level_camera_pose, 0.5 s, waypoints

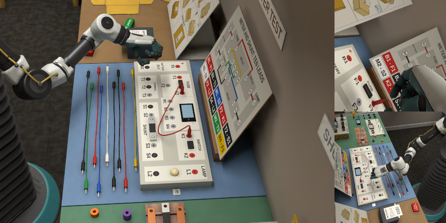R -17 995 1282, 42 86 -30, 88 -29 38, 8, tips 17 30 106, 18 64 108, 6 43 74, -10 40 66, -22 39 60. Base. Camera 1131, 2 69 72, 100 -3 0
R496749570542586470588471538008t500500500i500500500m500500500r500500500l500500500 B500500500

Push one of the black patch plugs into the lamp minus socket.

R474748575534594491592469525009t501500500i500501500 B502501500
